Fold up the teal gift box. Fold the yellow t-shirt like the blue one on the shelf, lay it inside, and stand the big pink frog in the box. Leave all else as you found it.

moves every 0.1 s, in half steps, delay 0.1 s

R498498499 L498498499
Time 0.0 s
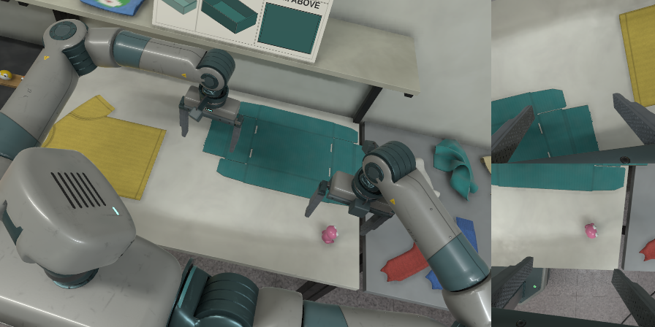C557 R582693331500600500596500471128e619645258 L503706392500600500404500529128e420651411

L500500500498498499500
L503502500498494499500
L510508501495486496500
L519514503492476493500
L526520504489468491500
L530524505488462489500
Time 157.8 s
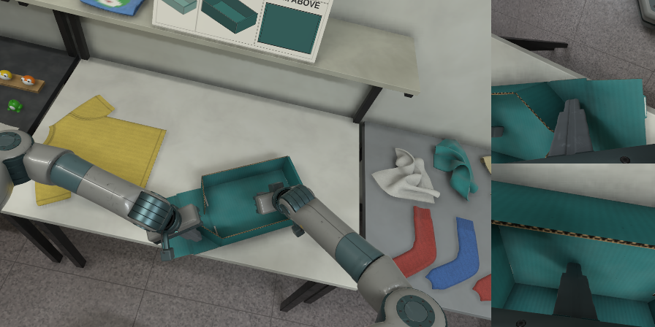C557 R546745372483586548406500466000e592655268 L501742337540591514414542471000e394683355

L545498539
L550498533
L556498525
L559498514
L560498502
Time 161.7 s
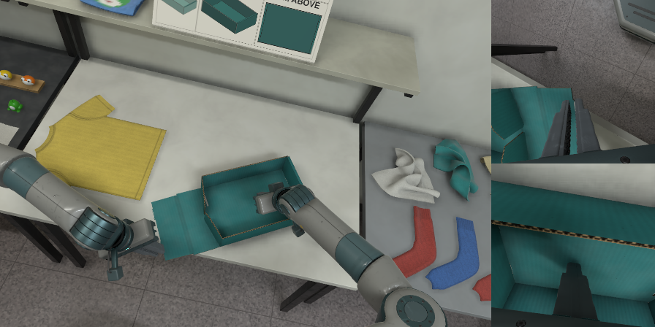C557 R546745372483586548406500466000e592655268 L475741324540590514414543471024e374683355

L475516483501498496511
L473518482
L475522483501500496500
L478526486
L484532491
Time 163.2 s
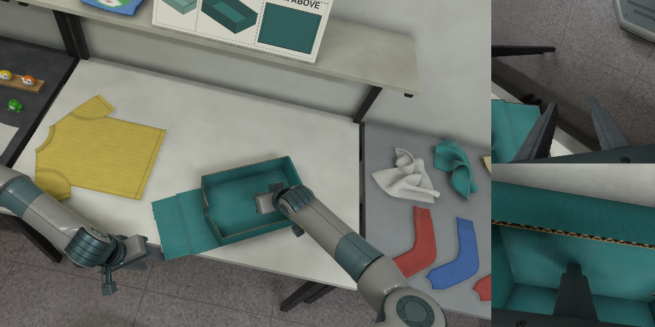C557 R546745372483586548406500466000e592655268 L471757321543589515416546471049e367697350

L500480500
L500478500
L498478499500500503500
L497478500499500504500
L499478502499500507500
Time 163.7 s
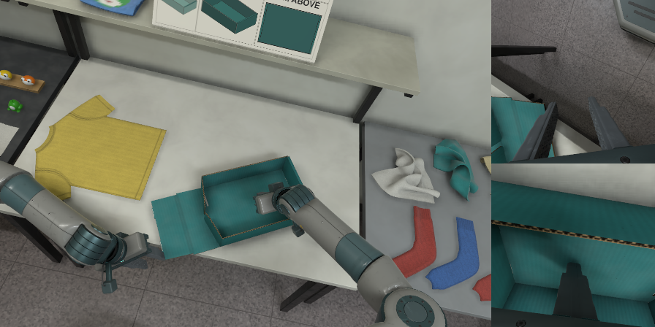C557 R546745372483586548406500466000e592655268 L472753321542589515416545471049e368694351

L497478503496500510500
L499478504496498510500
L498478506495498512500
L495480512495498514500
L494478519494500516500
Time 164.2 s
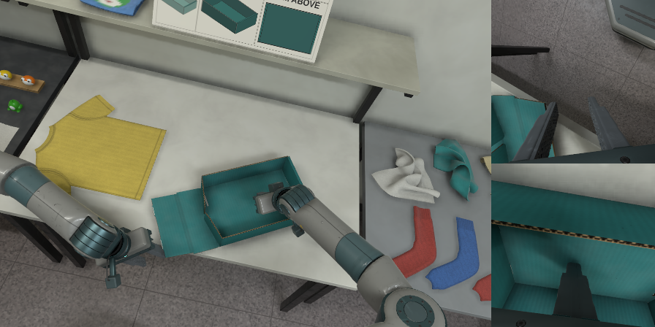C557 R546744372483586548406500466000e592655268 L471748321536593513413538469049e373689353

L493478523494500519500
L493478526494500519500e522452511
L495478527494500519500
L495478530496500517500
L494478532494500516500
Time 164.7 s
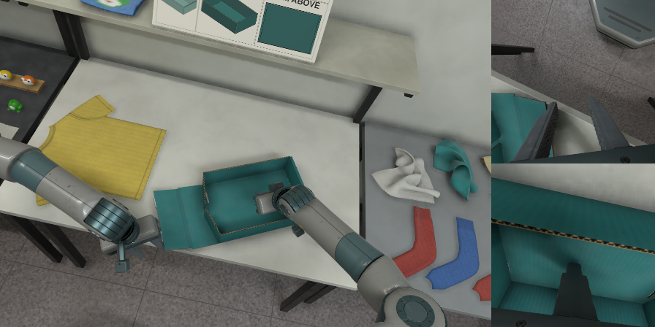C557 R546744372483586548406501466000e592655268 L470744326523597508408524468048e377680356

L495478533494498516500
L495476533495498514500
L497478534495500514500
L494478534497500516500
L497478534495500514500
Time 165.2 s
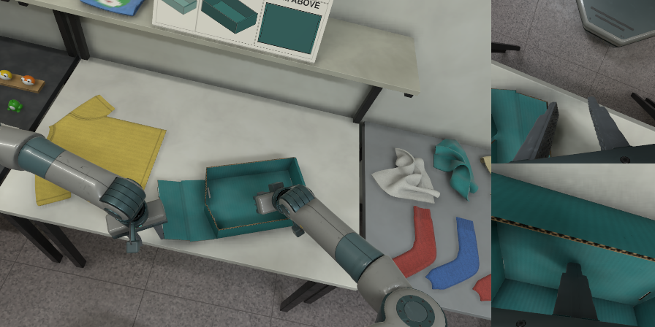C557 R546744372483586548406501466000e592655268 L468739333511599504406512467048e380673357

L502480531495500514500
L508480528495500512500
L510482525498498509500
L510484522499498507500
hold
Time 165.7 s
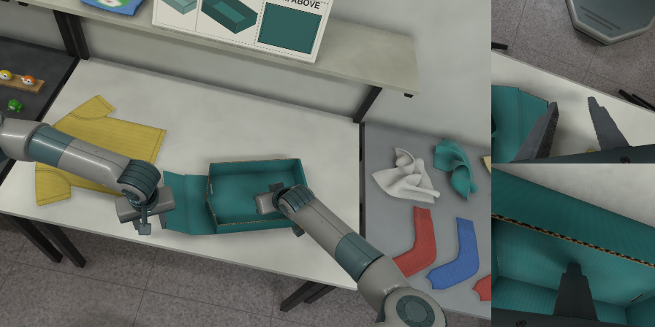C557 R546744372483586548406501466000e592655268 L469735338502600500406502467048e385668357

hold
hold
hold
L505494504501502498500
L509488505501506498500
L515482508500510500500
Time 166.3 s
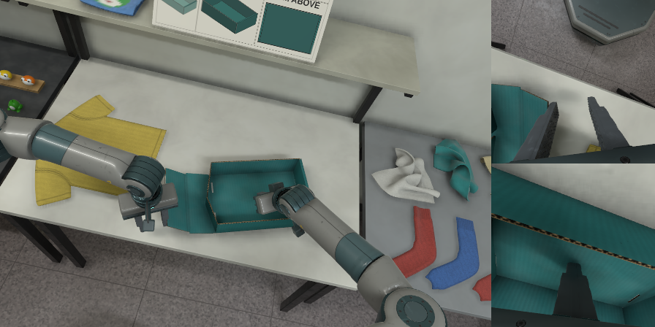C557 R546745372483586548406501466000e592655268 L470734340500600500405500468048e387667357

L518478507500512500500
L520476507500514500500
L520476507501514498500
L520476507501516498500
L522476506501516498500
